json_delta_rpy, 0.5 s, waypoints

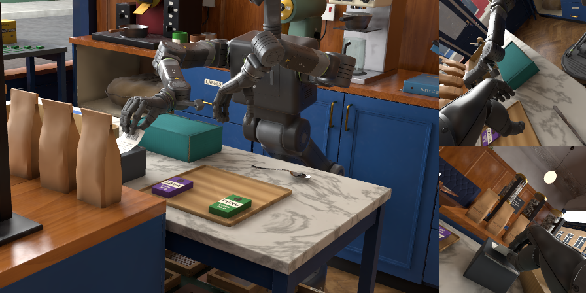R 801 34 109, 71 0 -71, 71 0 71, 0, tips 15 41 123, 21 53 125, 4 54 124, -12 49 120, -28 52 110. L 612 244 150, 7 9 -99, 3 100 9, 60, tips 15 -9 124, 21 -84 125, 4 -84 125, -13 -85 121, -28 -87 109. Base. Camera 2017 1187 603, -78 -55 -30, -59 81 5

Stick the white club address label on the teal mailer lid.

{"right": {"position": {"x": 0.5, "y": -1.0, "z": 69.4}, "rotation": {"roll": 0.1, "pitch": -0.1, "yaw": -0.4}, "thumb": {"thumb_x": 0.9, "thumb_y": 6.1, "thumb_z": -2.1}, "index": {"index_x": -0.6, "index_y": -5.9, "index_z": -2.4}, "middle": {"middle_x": 0.0, "middle_y": -1.9, "middle_z": -0.9}, "ring": {"ring_x": 0.0, "ring_y": 1.3, "ring_z": 0.2}}, "left": {"position": {"x": -0.7, "y": 0.3, "z": 0.3}, "rotation": {"roll": -0.4, "pitch": -0.3, "yaw": 0.5}, "grip": 0.62, "thumb": {"thumb_x": -0.7, "thumb_y": -0.4, "thumb_z": 0.0}, "index": {"index_x": 0.0, "index_y": -0.1, "index_z": 0.0}, "middle": {"middle_x": 0.1, "middle_y": -0.5, "middle_z": 0.5}, "little": {"little_x": 0.1, "little_y": 0.0, "little_z": 0.0}}, "base": {"forward": 0.1, "left": 0.5, "turn_left": 0.0}}
